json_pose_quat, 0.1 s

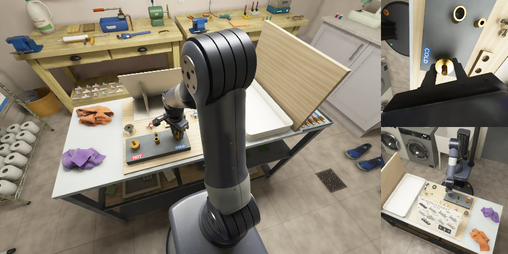R 444 63 78, 0 0 -100, 87 49 0, 40. Base. Head -17 52. Camera 13 131 682, 59 -18 -79, -30 -96 0
{"arm": {"position": [0.444, 0.063, 0.078], "rotation": [0.002, -0.505, -0.863, 0.000], "gripper": 0.040}, "base": [0.000, 0.000, 0.000], "head": [-0.300, 0.903]}

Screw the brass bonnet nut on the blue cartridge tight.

{"arm": {"position": [0.445, 0.063, 0.079], "rotation": [0.002, -0.550, -0.835, -0.004], "gripper": 0.035}, "base": [0.000, 0.000, 0.001]}
